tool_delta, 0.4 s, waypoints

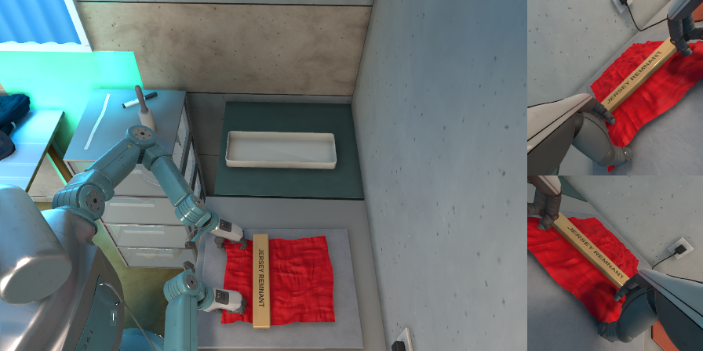R -96 1169 426, 1 100 0, 100 -1 1, 27, tips 15 18 125, 15 77 126, 6 44 74. L -99 1169 626, 1 100 0, -100 1 -1, 27, tips 15 -17 125, 15 -76 126, 6 -44 74. Camera 1194, 0 79 62, 100 0 0

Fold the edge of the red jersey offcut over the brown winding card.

R500500504501500499497t500503500i500496500m500500500 L500500503499500500497t500496500i500503500m500500499
